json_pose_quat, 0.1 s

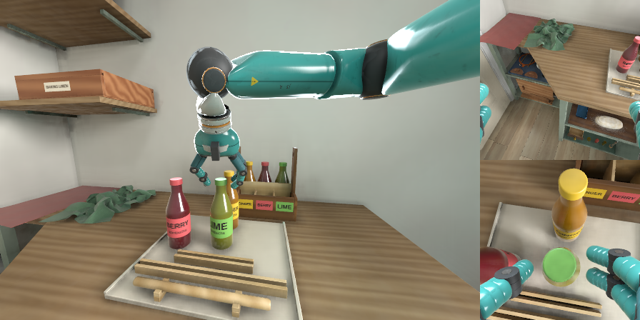R 509 -258 186, 40 -30 -86, -59 -80 1, 49, tips 0 -34 145, 12 33 146, -12 32 146. L 416 295 374, 70 -45 -56, -55 -83 -3, 126, tips 0 75 145, 12 -74 147, -12 -74 147. Base. Head -39 9. Camera 181 -58 300, 77 -61 -16, -62 -78 0
{"right": {"position": [0.509, -0.258, 0.186], "rotation": [0.084, 0.917, -0.301, 0.246], "gripper": 0.049, "thumb": [0.000, -0.034, 0.145], "index": [0.012, 0.033, 0.146], "middle": [-0.012, 0.032, 0.146]}, "left": {"position": [0.416, 0.295, 0.374], "rotation": [0.124, 0.843, -0.261, 0.453], "gripper": 0.126, "thumb": [0.000, 0.075, 0.145], "index": [0.012, -0.074, 0.147], "middle": [-0.012, -0.074, 0.147]}, "base": [0.000, 0.000, 0.000], "head": [-0.672, 0.163]}

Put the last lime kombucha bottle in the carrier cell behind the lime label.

{"right": {"position": [0.509, -0.258, 0.176], "rotation": [0.084, 0.917, -0.302, 0.247], "gripper": 0.050, "index": [0.012, 0.033, 0.147], "middle": [-0.012, 0.033, 0.146]}, "head": [-0.670, 0.164]}
